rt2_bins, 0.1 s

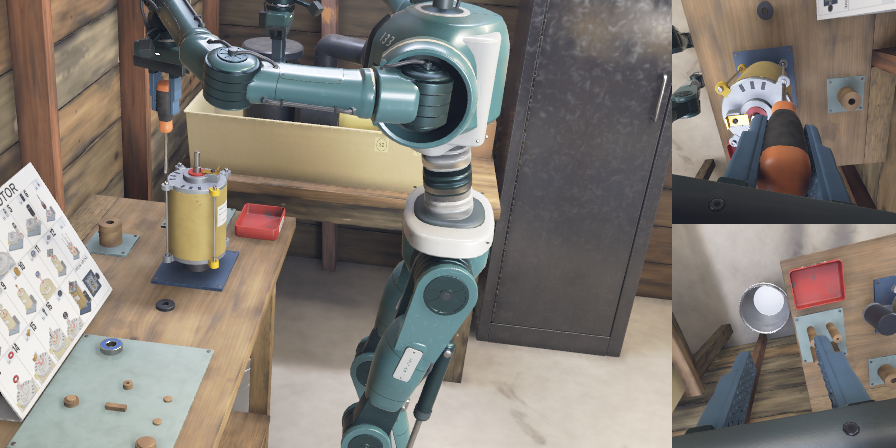R 375 -305 384, -1 -1 -100, -1 100 -1, 50. L 532 52 376, 0 -1 -100, 94 -33 1, 29. Base. Camera 67 1611 921, 7 -90 -43, -99 -11 7

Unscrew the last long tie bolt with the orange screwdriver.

0 128 128 128 128 128 128 139 128 128 128 129 127 82 253 128 128 128
